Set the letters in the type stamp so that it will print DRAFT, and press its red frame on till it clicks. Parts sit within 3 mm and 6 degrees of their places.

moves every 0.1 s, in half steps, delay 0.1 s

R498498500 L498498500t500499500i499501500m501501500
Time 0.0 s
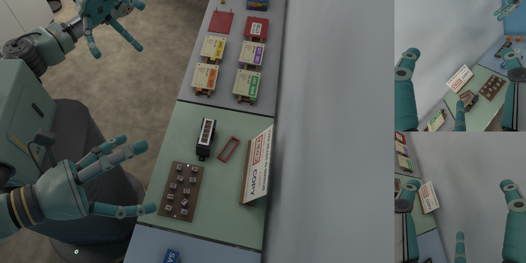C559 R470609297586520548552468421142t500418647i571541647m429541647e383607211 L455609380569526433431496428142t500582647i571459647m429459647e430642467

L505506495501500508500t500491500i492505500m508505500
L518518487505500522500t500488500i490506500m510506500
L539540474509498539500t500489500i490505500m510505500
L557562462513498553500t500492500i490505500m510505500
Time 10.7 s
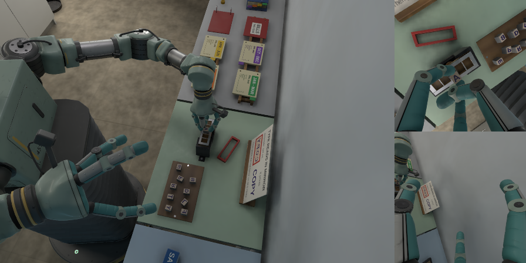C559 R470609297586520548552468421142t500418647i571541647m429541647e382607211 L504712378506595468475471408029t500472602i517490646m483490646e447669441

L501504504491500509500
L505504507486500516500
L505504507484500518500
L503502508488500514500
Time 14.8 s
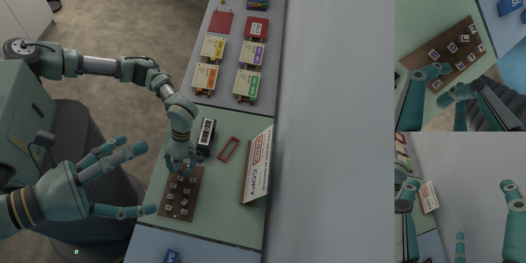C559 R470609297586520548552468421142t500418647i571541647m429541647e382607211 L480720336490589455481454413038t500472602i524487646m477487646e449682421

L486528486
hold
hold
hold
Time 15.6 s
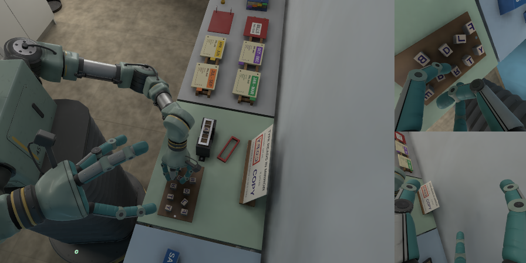C559 R470609297586520548552468421142t500418647i571541647m429541647e382607211 L477725333490588454480453414038t500472602i524487646m477487646e447688418

L488512487
L491520493
L494524497
L496524501
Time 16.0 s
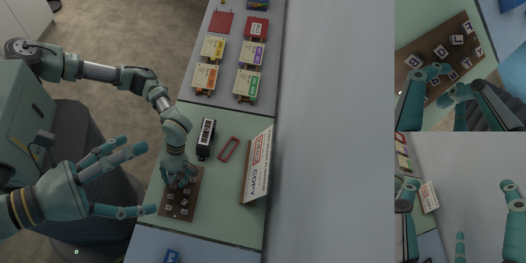C559 R470609297586520548552468421142t500418647i571541647m429541647e382607211 L476728331490588454480453414039t500472602i524487646m477487646e446690417

L498520500
L498510502
hold
hold
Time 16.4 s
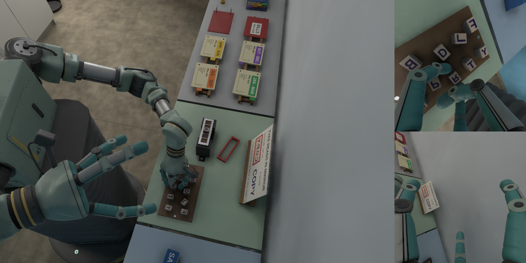C559 R471609297586520548552468421142t500418647i571541647m429541647e382607211 L476731330490588454480453414038t500472602i524487646m477487646e445692416

hold
Li493504500m506503500
hold
hold
hold
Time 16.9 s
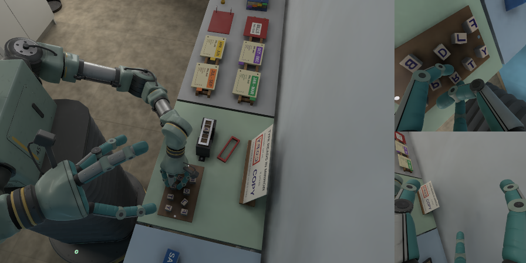C559 R470609297586520548552468421142t500418647i571541647m429541647e382607211 L476731330490588454480453414031t500472602i518490647m481489647e445692416

Li498501500m503502500
Li496501500m504502500
Li495502500m506503500
Li494502499m507502499
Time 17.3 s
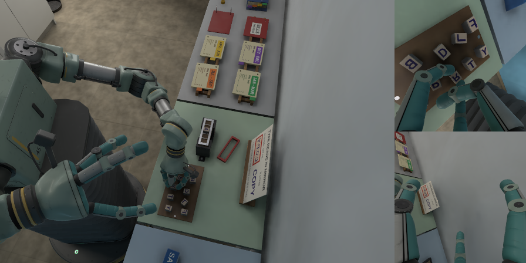C559 R470609297586520548552468421142t500418647i571541647m429541647e382607211 L476731330490588454480453414029t500472602i518490647m482491647e445692416

Li494501498m507501498
Li493500496m507500496
hold
hold
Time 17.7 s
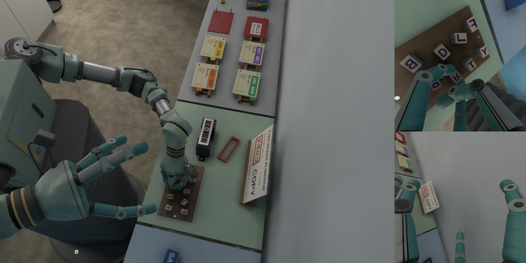C559 R470609297586520548552468421142t500418647i571541647m429541647e382607211 L476731330490588454480453414028t500472602i517491647m483491647e445692416

hold
hold
L499476504500496500500
L501454508500488500500
L508436515500468498500
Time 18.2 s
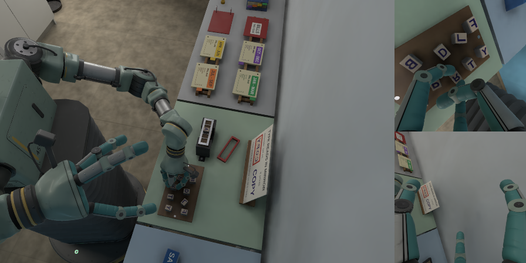C559 R470609297586520548552468421142t500418647i571541647m429541647e382607211 L475731330490588454481453414028t500472602i517491646m483491647e445692416

L511436523504448497500e501492520
L516442528506428497500e500492518
L519448532510418499500e509472519
L523452535512412500500e521442523
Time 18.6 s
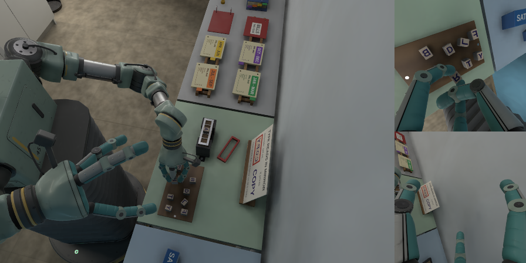C559 R470609297586520548552468421142t500418647i571541647m429541647e382607211 L478721334502589455503455411028t500472602i517491646m483491647e446690420

L526456539514412500500e531418520
L528462543512412502500e534406513
L530466544513412504500e532402510
L533470548511410505500e529400502
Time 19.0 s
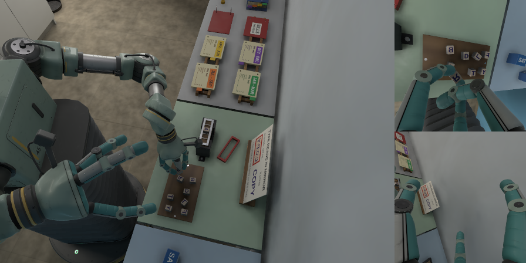C559 R470609297586520548552468421142t500418647i571541647m429541647e382607211 L483714340522592468546461420028t500472602i517491646m483491647e450678423

L533472548508410503500e525404492
L533474550506410501500e521402491
L531474550504410499500e516410488
L531476552504410497500e512414486
